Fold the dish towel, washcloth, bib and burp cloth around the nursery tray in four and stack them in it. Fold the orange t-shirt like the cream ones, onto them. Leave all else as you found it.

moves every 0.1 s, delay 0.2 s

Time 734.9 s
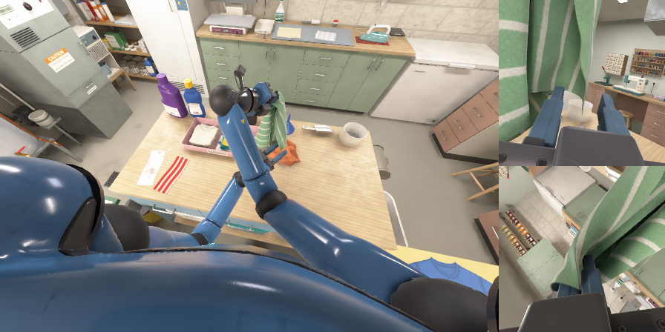C558 R525593370570541558445583509006e517623287 L538648363579470554556500417042e454655261

hold
hold
hold
hold
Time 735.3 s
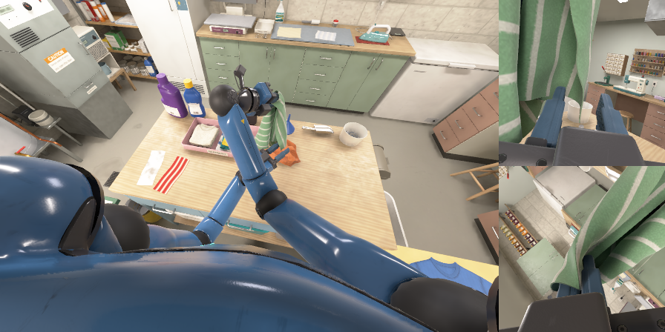C558 R525593370570541558445583509006e517623287 L540647363579470554556500417039e455654262

hold
L500500500500500500491
hold
L500499499500500500488
hold
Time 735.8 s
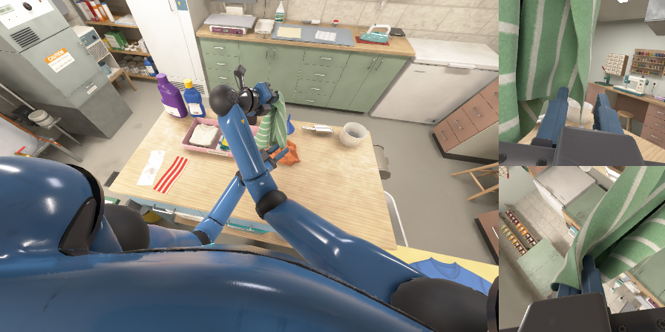C558 R525593370570541558445583508006e517623287 L540647363579471554556500417030e455654262

hold
L500500500
L500500500500500500482
hold
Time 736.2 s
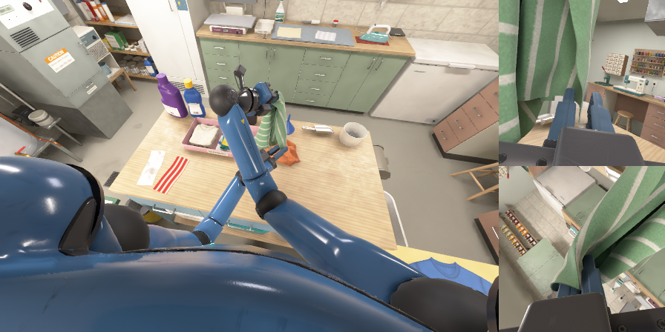C558 R525593370570541558445583509006e517623287 L540647363579471554556500417011e455654262

hold
hold
hold
hold
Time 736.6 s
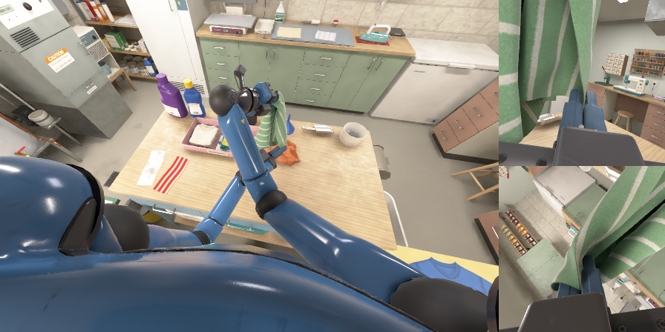C558 R525593370570541558445583509006e517623287 L540647363579471554556500417006e455654262

hold
hold
hold
hold
